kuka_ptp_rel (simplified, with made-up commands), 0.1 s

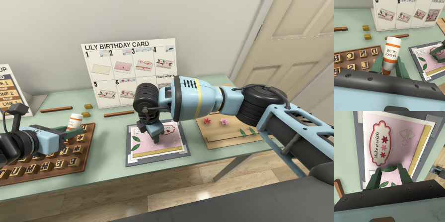R joints 104 14 -86 96 -104 92 -31, 465 -3 24, 0 0 -100, -93 -38 0, 45. L joints 91 78 -74 136 46 -48 46, 488 261 109, 67 -32 -66, -43 -90 0, 33. Torso joints 386. Base. Head -10 49. Camera 199 -14 479, 64 -12 -76, -18 -98 0

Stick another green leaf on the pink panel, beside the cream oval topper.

R: PTP_REL {A1 -0.15, A2 -0.19, A3 -0.14, A4 -0.37, A5 -0.17, A6 -0.19, A7 -0.14}
R: GRIP(42.8)
L: GRIP(23.4)
